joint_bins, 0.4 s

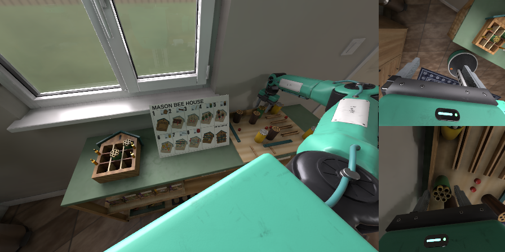R joints 85 80 -106 58 -80 72 -119, 478 -800 92, 0 0 -100, -100 -10 0, 62. L joints -12 119 22 97 119 -94 17, 492 505 443, 0 0 -100, 0 -100 0, 110. Torso joints 646. Base. Head -28 48. Camera 123 -39 656, 59 -32 -74, -48 -88 0

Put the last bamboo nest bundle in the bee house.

126 127 128 126 130 126 127 143 128 128 128 128 128 128 128 255 128 128 128 128 128 128
